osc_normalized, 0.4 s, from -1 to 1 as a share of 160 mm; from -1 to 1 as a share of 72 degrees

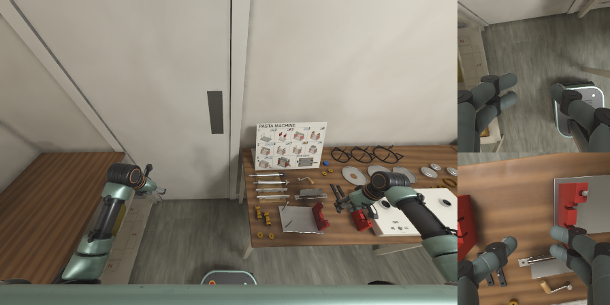R 396 -520 153, 0 6 -100, 5 100 6, 36, tips 0 -27 146, 12 26 147, -12 26 147. L 458 330 197, 24 0 -97, -16 -99 -4, 36, tips 0 27 146, 12 -26 147, -12 -26 147. Base. Head 0 49. Camera 130 -1 844, 65 0 -76, 0 -100 0

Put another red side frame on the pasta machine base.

[0.033, -0.602, 0.066, -0.020, -0.077, -0.044, 0.43, 0.000, 0.000, 0.000, 0.000, 0.000, 0.000, 0.000, 0.000, 0.000, 0.001, -0.002, 0.000, 0.000, 0.000, 0.000, 0.42, 0.000, 0.000, 0.000, 0.000, 0.000, 0.000, 0.000, 0.000, 0.000, 0.000, 0.000, 0.000, 0.000, 0.000]
